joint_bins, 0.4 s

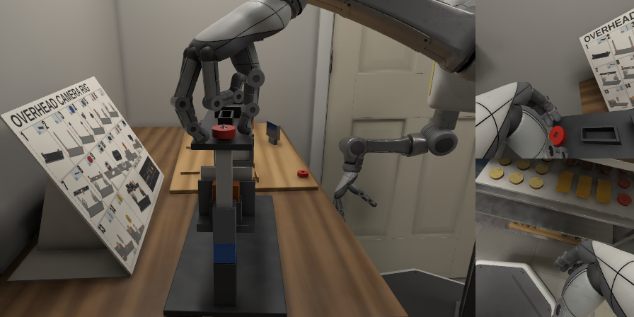R joints 2 14 -33 97 -155 86 -162, 300 -20 556, -62 1 -78, 73 36 -58, 104, tips 9 -10 133, 25 112 135, 7 113 135, -11 113 131. L joints -41 73 62 99 58 -86 40, 263 858 1065, 0 0 -100, -49 -87 0, 41, tips 14 -22 134, 25 -80 136, 7 -79 136, -11 -43 71. Torso joints 673. Base. Camera 7 1220 1177, 51 -79 -33, -84 -54 0

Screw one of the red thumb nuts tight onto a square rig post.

128 128 128 128 128 128 128 255 128 128 128 128 128 128 128 128 128 128 128 128 138 145 99 128 94 77 245 103 128 128 128 128 128 128 128 128 128 128 128 128 128 128 128 128
